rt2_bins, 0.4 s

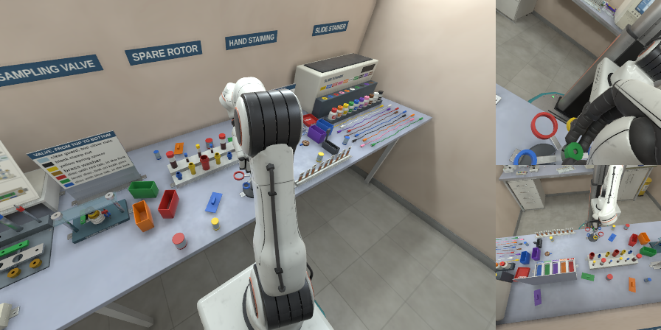R 463 -196 134, 0 1 -100, -100 8 0, 18, tips 22 46 176, 33 85 178, 9 86 178, -14 57 92, -30 56 83. Base. Head -32 45. Camera 11 113 702, 60 -37 -70, -52 -85 0

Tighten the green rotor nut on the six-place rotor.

0 128 128 128 128 129 108 249 127 127 129 128 128 128 128 128 128 128 128 124 128 129 125 128 128 128 128 128
